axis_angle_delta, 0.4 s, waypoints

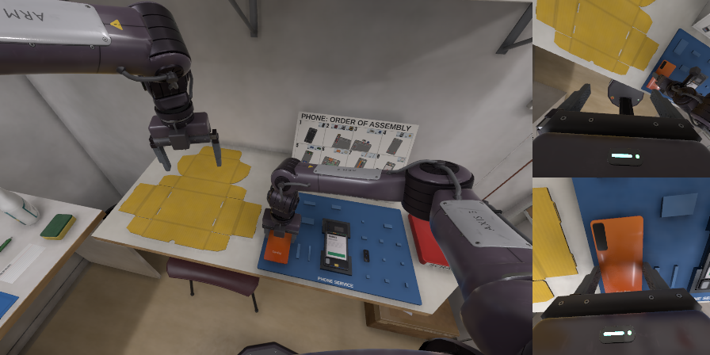R 475 -104 29, 0 0 -100, -34 -94 0, 76. L 536 112 339, 0 0 -100, 0 -100 0, 110. Base. Camera 136 -11 702, 67 -9 -74, -13 -99 0

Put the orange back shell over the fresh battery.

right position: -0.1 -0.3 1.2; gripper: 7.4
left position: 0.0 0.0 0.0
base: 0.0 0.0 0.0
